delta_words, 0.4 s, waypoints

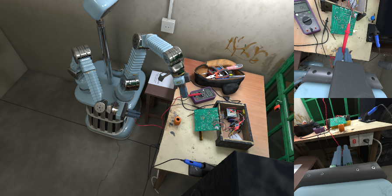R -17 978 565, 97 9 -21, -21 0 -98, 8. L 225 785 581, 38 86 -34, -23 -27 -94, 8. Camera 1729, 3 82 58, 100 -4 0

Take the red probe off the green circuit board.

R left 10 down 71 near 8 close 8 L left 52 up 24 away 9 tipaway 5 cw 24 tipright 9 close 8
